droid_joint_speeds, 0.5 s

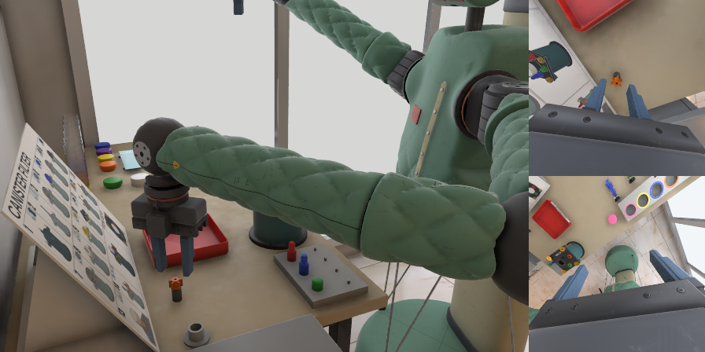R joints 127 41 -89 107 -55 105 -104, 609 -122 458, 0 0 -100, -9 -100 0, 110. L joints 89 63 -86 104 90 -93 -71, 758 404 68, 0 0 -100, -92 39 0, 37. Torso joints 468. Base. Camera 674 1056 481, -10 -92 -37, -99 11 -1

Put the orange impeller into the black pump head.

[0.00, 0.00, 0.00, 0.00, 0.00, 0.00, 0.00, 0.00, -0.06, 0.00, -0.01, 0.00, -0.04, 0.05, -0.02, 0.66, 0.000, 0.000, 0.000, 0.000]
